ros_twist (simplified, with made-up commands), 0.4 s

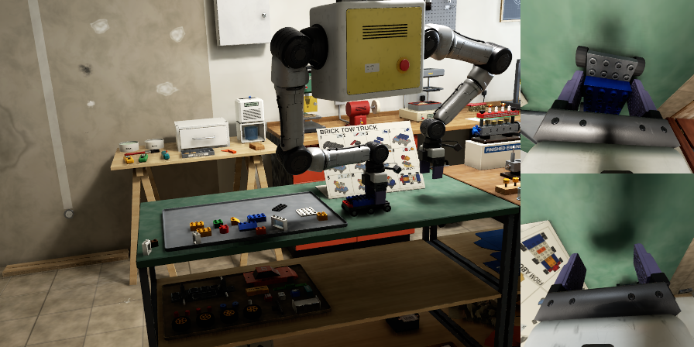R 140 -400 923, 0 0 -100, -98 19 0, 77. L 146 -143 866, 0 0 -100, -98 18 0, 69. Camera -1247 892 1436, 89 -37 -26, -40 -92 -6

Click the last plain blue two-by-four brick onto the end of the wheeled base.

right_twist: {linear: {x: 0.000, y: 0.000, z: 0.000}, angular: {x: 0.00, y: 0.00, z: 0.00}}
right_gripper: {position: 0.077}
left_twist: {linear: {x: 0.001, y: 0.001, z: 0.029}, angular: {x: 0.00, y: 0.00, z: 0.00}}
left_gripper: {position: 0.078}
